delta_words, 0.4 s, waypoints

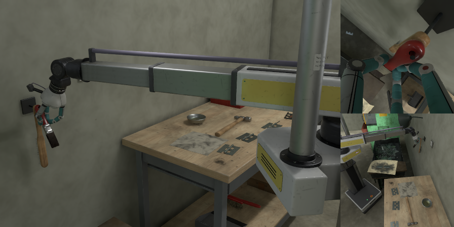R -492 463 1299, -45 87 22, 45 1 89, 15, tips 0 -26 147, 2 6 140, -12 6 143. Camera 722, -1 33 95, 100 2 0

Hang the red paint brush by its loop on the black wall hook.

R left 6 down 3 away 23 tipaway 11 ccw 2 tipright 10 close 14t500529484i506483498m503486494
